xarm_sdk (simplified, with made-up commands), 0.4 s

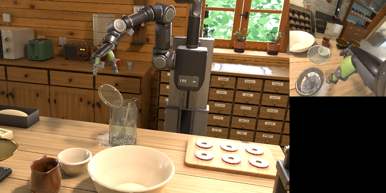R 517 -321 297, 20 27 -94, 79 -61 0, 60, tips 16 -2 113, 17 100 109, 7 50 70, -12 46 64, -26 43 58. Camera 1614 49 558, -94 -17 -29, -20 98 5
arm.set_servo_cartesian([517.1, -321.0, 297.0, -179.7, -20.0, 52.5])
arm.set_gripper_position(615)
arm.move_thumb(16.3, -1.6, 113.3)
arm.move_index(17.0, 100.2, 108.9)
arm.move_middle(6.6, 49.8, 70.1)
arm.move_ring(-11.7, 46.3, 63.7)
arm.move_little(-26.4, 43.5, 58.2)

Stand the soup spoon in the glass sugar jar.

finish()
